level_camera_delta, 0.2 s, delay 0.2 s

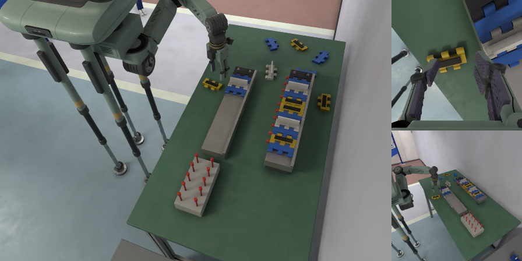R 15 945 991, 0 100 0, 66 0 -75, 59. Base. Camera 1035, -8 81 58, 100 9 0

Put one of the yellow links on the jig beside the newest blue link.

R495539510500469500500
